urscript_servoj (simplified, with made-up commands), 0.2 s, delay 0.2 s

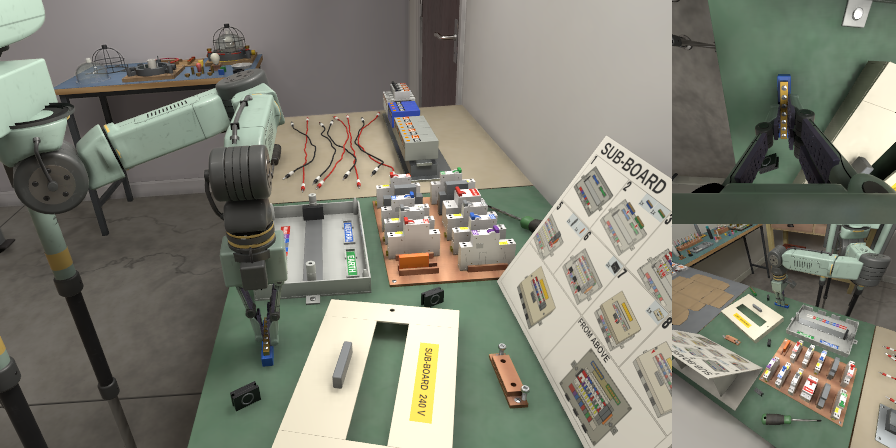R joints -27 101 86 116 -102 -89 -4, 593 -230 34, 0 0 -100, 100 7 0, 8. Torso joints 612. Base. Camera 713 -854 527, -1 88 -47, 100 -2 -6
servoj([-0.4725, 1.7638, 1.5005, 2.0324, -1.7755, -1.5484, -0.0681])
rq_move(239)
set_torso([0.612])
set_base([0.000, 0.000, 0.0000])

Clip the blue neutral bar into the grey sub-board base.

servoj([-0.5918, 1.8070, 1.3835, 2.0084, -1.8660, -1.6349, 0.0558])
rq_move(255)
